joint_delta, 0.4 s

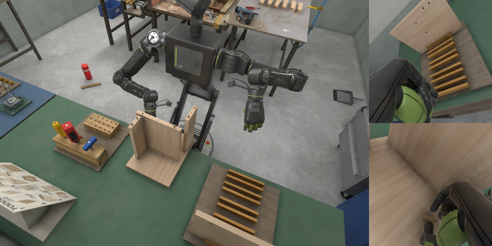R joints 38 32 -63 120 22 -78 56, 416 -40 832, -2 10 -99, 96 29 1, 9, tips 17 30 106, 18 64 108, 6 43 74, -10 40 67, -22 39 60. L joints 108 92 -82 131 74 -92 49, 361 402 1090, -3 10 -100, -96 -26 0, 0, tips 21 -44 81, 18 -47 124, 6 -43 74, -9 -40 66, -22 -39 60. Torso joints 418. Base. Camera 990 355 1778, -60 -23 -77, -42 91 6

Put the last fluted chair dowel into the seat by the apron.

R496516498475516549466500t500500499i500500500m500500499r500500500l500500500 Lt500500500i500500500m501500500r500500500l500500500 B500500500
